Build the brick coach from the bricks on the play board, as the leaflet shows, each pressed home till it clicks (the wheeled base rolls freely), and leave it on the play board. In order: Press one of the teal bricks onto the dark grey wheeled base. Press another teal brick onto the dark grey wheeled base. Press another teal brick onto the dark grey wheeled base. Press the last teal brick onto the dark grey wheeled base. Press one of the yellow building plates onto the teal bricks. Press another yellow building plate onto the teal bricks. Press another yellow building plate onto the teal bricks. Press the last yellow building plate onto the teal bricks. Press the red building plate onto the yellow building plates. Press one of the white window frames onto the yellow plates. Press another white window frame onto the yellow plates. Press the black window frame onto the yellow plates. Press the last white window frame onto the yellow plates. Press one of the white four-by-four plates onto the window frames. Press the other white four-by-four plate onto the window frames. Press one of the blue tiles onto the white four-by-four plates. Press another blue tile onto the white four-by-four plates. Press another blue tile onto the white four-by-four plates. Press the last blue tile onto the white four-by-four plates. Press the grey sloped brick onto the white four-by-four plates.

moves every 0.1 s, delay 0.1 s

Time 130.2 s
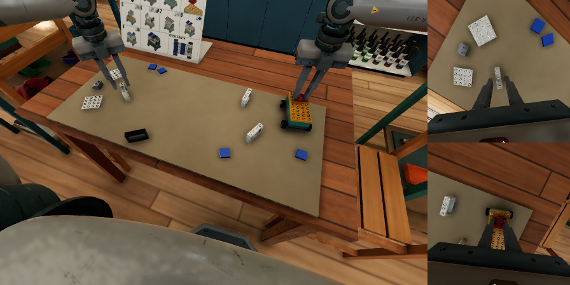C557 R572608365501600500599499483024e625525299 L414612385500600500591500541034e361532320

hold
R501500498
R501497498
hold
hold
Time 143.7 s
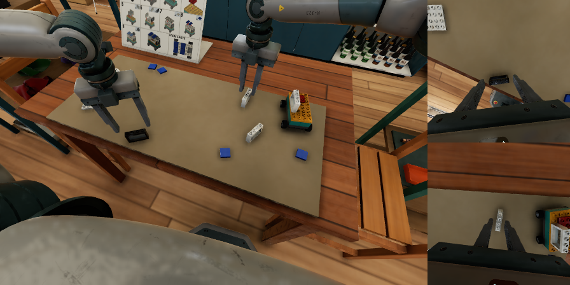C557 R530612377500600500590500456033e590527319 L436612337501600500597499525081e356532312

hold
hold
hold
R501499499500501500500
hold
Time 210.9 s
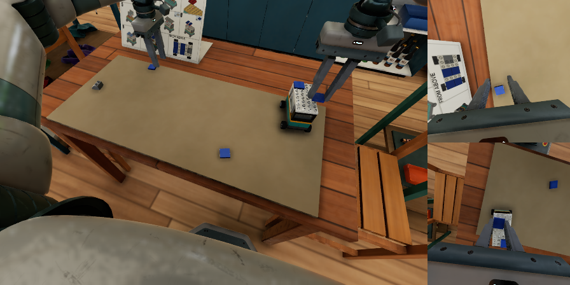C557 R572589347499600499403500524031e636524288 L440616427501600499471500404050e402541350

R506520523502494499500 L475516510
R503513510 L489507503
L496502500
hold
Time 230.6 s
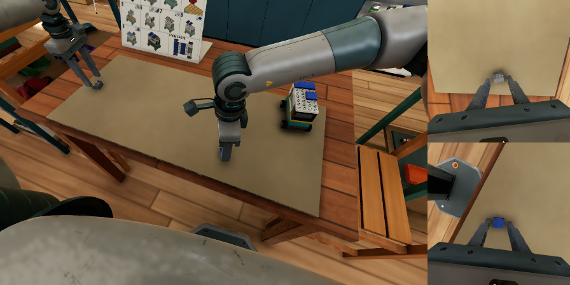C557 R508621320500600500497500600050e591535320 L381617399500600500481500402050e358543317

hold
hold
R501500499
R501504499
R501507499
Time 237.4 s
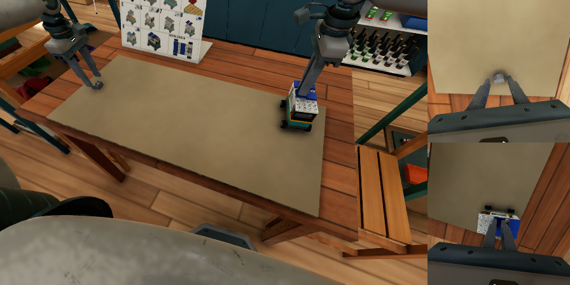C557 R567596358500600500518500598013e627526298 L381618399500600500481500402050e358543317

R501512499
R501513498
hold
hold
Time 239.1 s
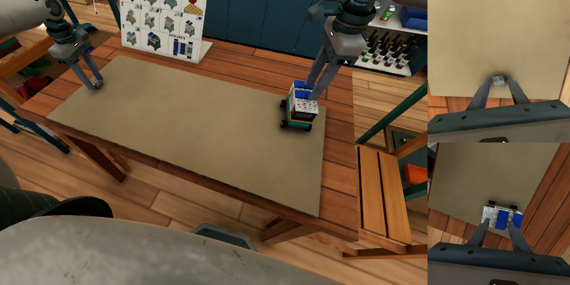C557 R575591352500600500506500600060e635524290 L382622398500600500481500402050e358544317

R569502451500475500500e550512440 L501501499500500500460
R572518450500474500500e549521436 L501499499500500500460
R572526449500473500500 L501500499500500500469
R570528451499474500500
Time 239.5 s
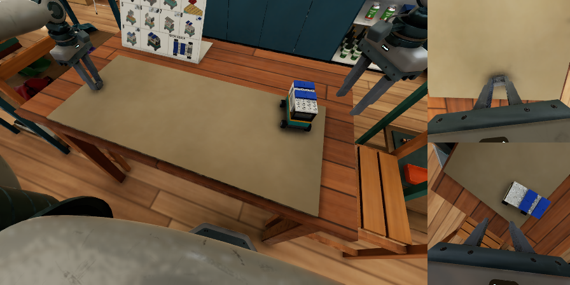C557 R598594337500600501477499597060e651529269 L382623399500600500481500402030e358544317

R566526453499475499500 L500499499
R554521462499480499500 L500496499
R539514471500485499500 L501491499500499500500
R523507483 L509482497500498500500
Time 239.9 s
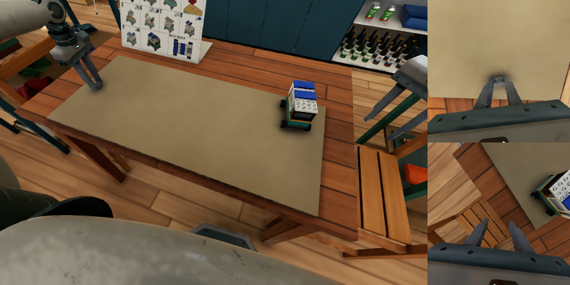C557 R616601324500600500455499589060e660536250 L381622399500600500481500402030e357544317

L520474494500495500500
L539467488500491500500
L557464483500486500500
L572462479499483500500e511485512
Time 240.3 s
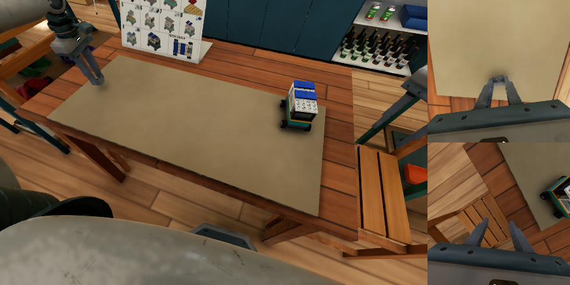C557 R619602322500600500452500588060e661537247 L389615397500600500487500401030e358543317

L580462477499481500500e516482517
Re499497502 L583462475499480500500
L583462475499480500500
L583462475499480499500
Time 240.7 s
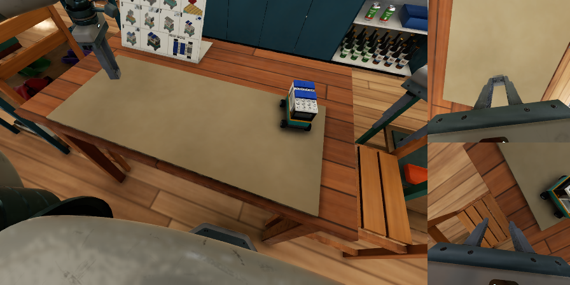C557 R619602322500600500452500588060e660536247 L417601389499600501511501401030e363536323

L583463475499480499500
L584463475499480499500e539474531
L584463474499480499500
L584466474500480499500
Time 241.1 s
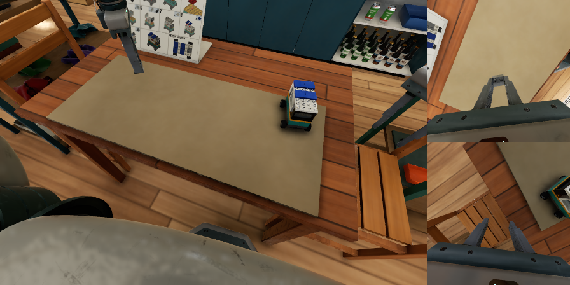C557 R619602322500600500452500588060e660536247 L444590381500600500533500406030e374528332

L583471475500479499500
L583480475500479500500e556475530
L583488476499480500500e561477529
L583494475499480500500e565478527
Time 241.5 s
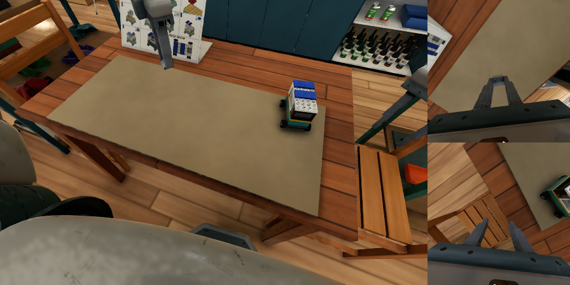C557 R619602322500600500452500588060e660536247 L470582374499600500553501415030e392519342

L583498475500480499500
L583498475500480499500
L582499475500480499500
L582499475500480499500e576485514
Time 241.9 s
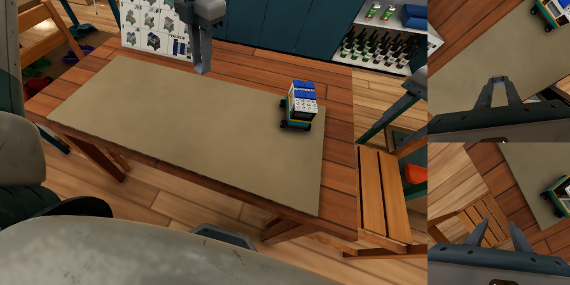C557 R619602322500600500452500588060e660536247 L497581366499600500571500429030e414514349

L582500475500480499500
L582499476500479499500
L582499475500480499500
L582500476500480499500e582493497
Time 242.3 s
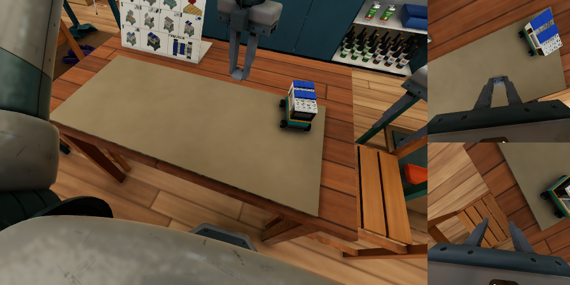C557 R618602322500600500452500588060e660536247 L524581358499600499585500447030e439510352

L582502476501480499500
L582510476501480499500
L581518475501480499500
L573527478500482499500e575517486
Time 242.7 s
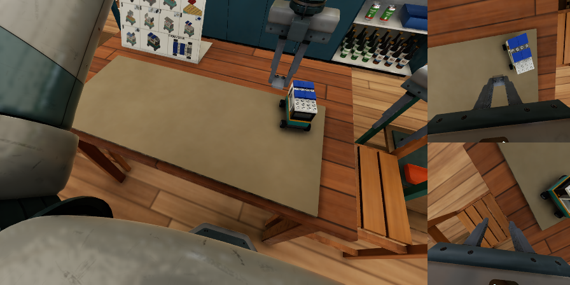C557 R618602322500600500452500588060e660536247 L550584351499600500595501467030e466509349

L562530481500485499500e564517485
L543527487501489499500e545516489
L524519492e527513494
L510511497501497499500e512509498
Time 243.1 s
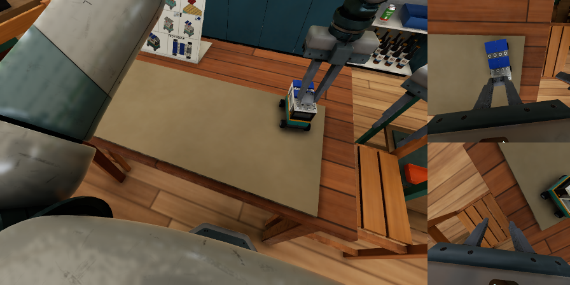C557 R618602322500600500452500588060e659536247 L567593345499600500598501481030e482514345

hold
hold
hold
hold
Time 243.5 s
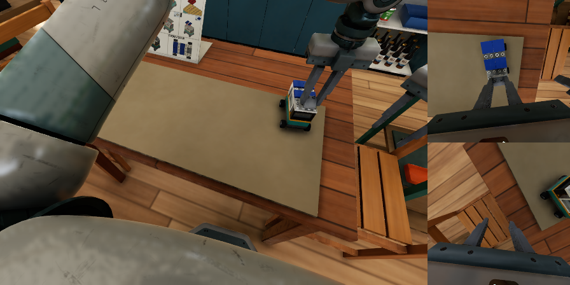C557 R618602322500600500452500588060e660536247 L568594345500600500598500482030e484515345

hold
L498499499
R498499500 L496499500
R497499500
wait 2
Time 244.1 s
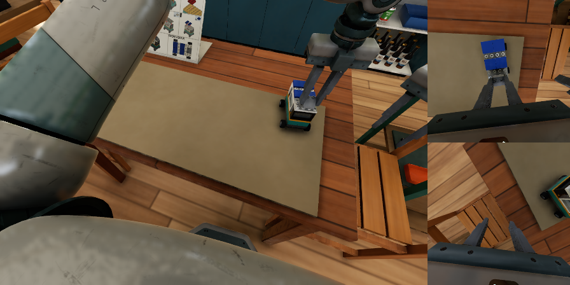C557 R618602322500600500452500588060e659536248 L567594346500600500598500482030e483515345

hold
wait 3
L499502499
L499504500
L499505500
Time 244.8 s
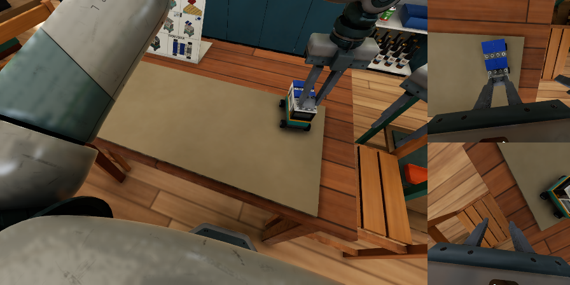C557 R618602322500600500452500588060e659536248 L567595346500600500598500482030e483515345

L499505500
L499507499
L499509499
L498511499
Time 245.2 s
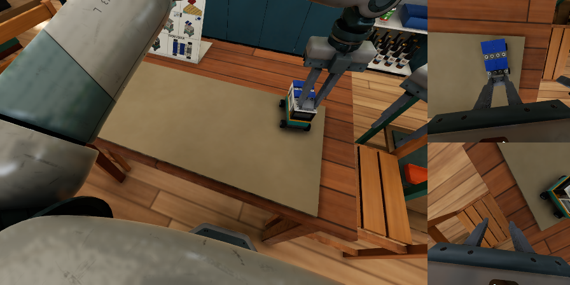C557 R618602322500600500452500588060e660536248 L567596346500600500598500482030e483516345

L499513499
L499512500
L499511500
L499506500
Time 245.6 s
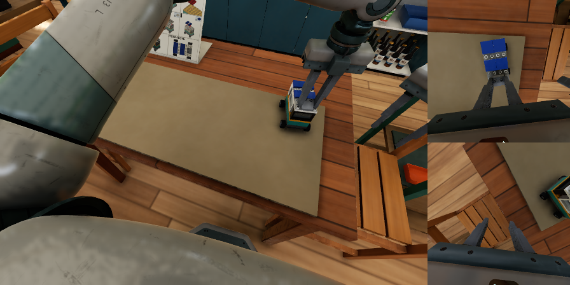C557 R618602322500600501452500588060e660536248 L568597346500600500598500482030e484517346

L498501499
L498500499
hold
hold
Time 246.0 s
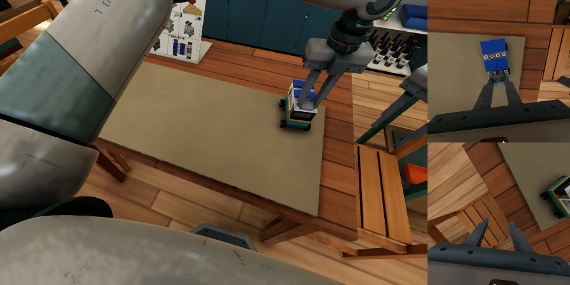C557 R618602322500600500452500588060e659536248 L567597346500600500598500482030e483516346

hold
R499498499
hold
hold
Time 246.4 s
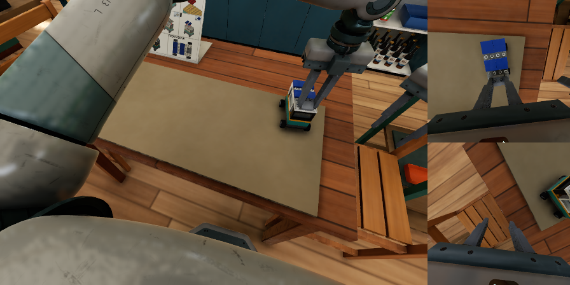C557 R618602322500600500452500588060e659536248 L567597346500600500598500482030e483516346

L499500499500500500510
hold
L499499499
hold
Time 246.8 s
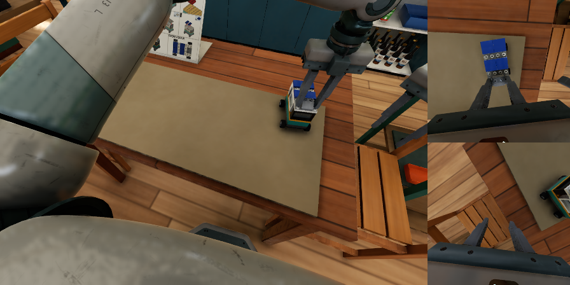C557 R618602322500600500452500588060e659536248 L567597346500600500598500482040e483517346

hold
hold
L499496499
L499493499
L498486499
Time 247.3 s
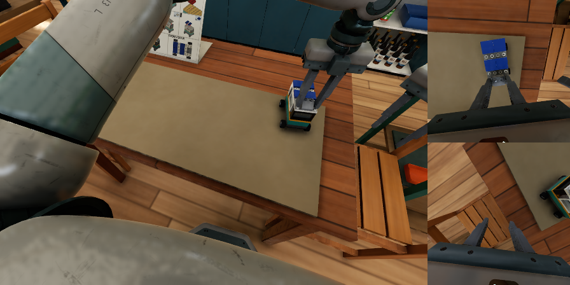C557 R618602322500600500452500588060e659536248 L567597346500600500598500482040e483516346

L496478497
L486471491e489482498
L472466480e476473499
L456464468500500500540e461467501
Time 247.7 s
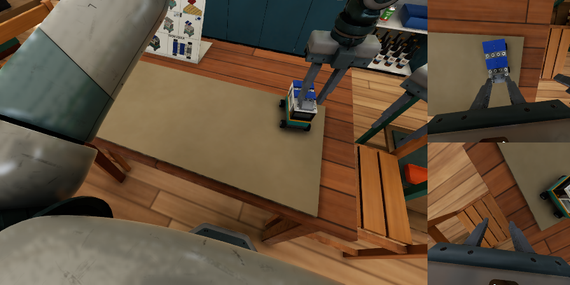C557 R618602322500600500452500588060e659536248 L566592345500600500598500482040e482513345

L444464457e451465501
L442469457e452470500
L451476463e461477499
L467484475e475487499
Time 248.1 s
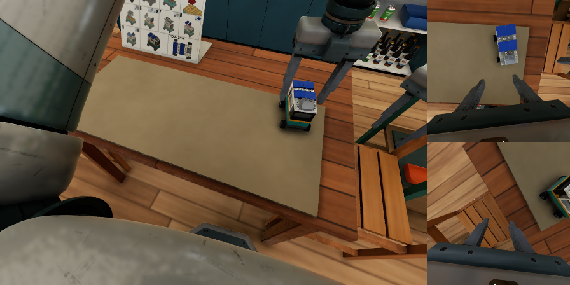C557 R618602322500600500452500588060e660536248 L550580332501600501598500482080e464500345

L482492486e488495500
Le496499500
hold
hold
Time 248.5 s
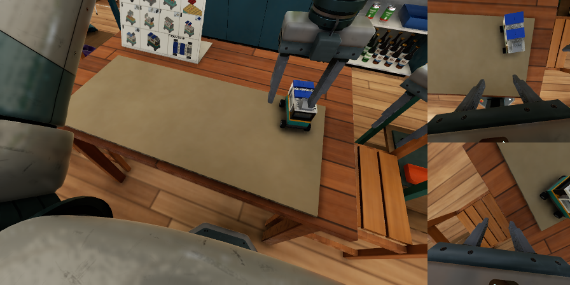C557 R618602322500600500452500588060e660536248 L544577328500600501598500482080e461498345

hold
hold
hold
hold
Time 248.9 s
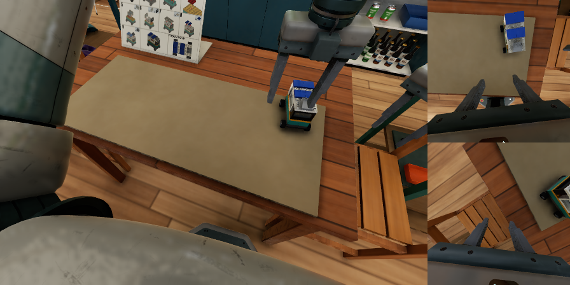C557 R618602322500600500452500588060e660536248 L543577328500600500598500482080e461498345

L499499499
hold
hold
hold
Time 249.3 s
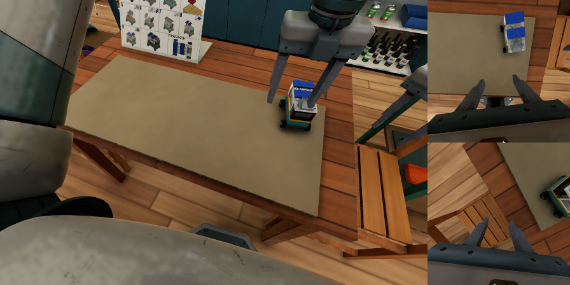C557 R618602322500600500452500588060e660536248 L543577328500600500598500482080e461498345

done
